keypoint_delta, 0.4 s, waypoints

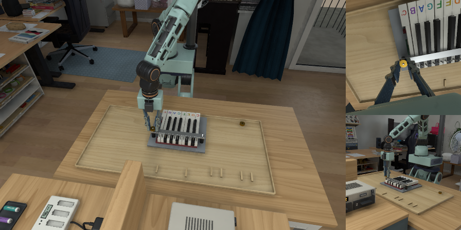R -87 694 682, 0 100 0, 100 0 -9, 23. Base. Camera 779, 0 68 74, 100 0 0

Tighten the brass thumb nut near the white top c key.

R500500500485500500516500499 B500500500
